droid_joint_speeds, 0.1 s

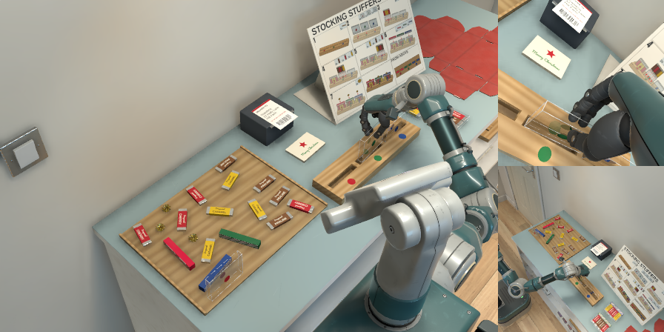R joints 2 58 33 82 65 -81 -25, 446 -595 111, 0 0 -100, 100 0 0, 9, tips 15 34 124, 24 57 126, 7 58 125, -10 43 56, -22 41 51. Torso joints 718. Base. Camera -89 419 1149, 48 -49 -73, -72 -69 -2

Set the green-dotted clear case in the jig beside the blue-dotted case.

[-0.07, -0.15, 0.15, 0.02, -0.08, 0.12, 0.16, 1.00, 0.000, 0.000, 0.000, 0.000, 0.000, 0.000, 0.000, 0.000, 0.000, 0.000, 0.000, 0.000, 0.000, 0.000, 0.000, -0.001, 0.000, 0.000, 0.00]
